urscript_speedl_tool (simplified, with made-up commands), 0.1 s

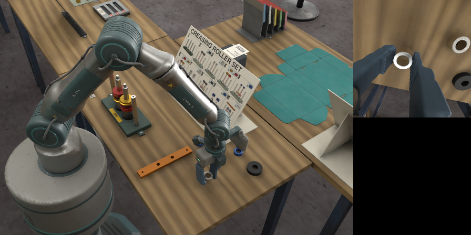R 118 1064 768, 0 100 0, 84 0 54, 33. Base. Camera 1111, 0 71 70, 100 0 0

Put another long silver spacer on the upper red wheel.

speedl(in_tool([0.241, -0.042, -0.109, 0.00, 0.00, 0.00]), a=5)
rq_move(190)
set_base([0.000, 0.000, 0.00])
